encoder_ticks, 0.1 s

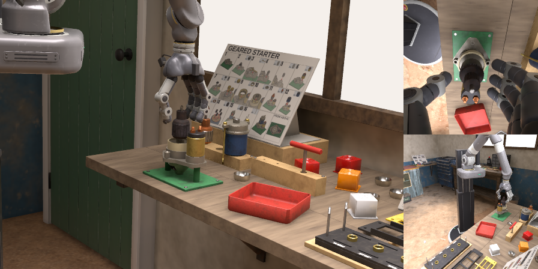R joints -24 39 11 119 -25 28 11, 436 257 987, 0 0 -100, 86 52 -1, 69, tips 0 -47 176, 30 45 178, 0 45 178, -30 45 178. Torso joints 946. Base. Camera 200 -1597 1382, 15 96 -23, 99 -15 5
1771,2487,2177,3407,1767,2361,2179,69,0,-47,176,30,45,178,0,45,178,-30,45,178,946,0,0,2048

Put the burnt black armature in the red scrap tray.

1757,2523,2161,3400,1764,2325,2197,66,0,-44,176,30,42,178,0,42,178,-30,42,178,946,0,0,2048
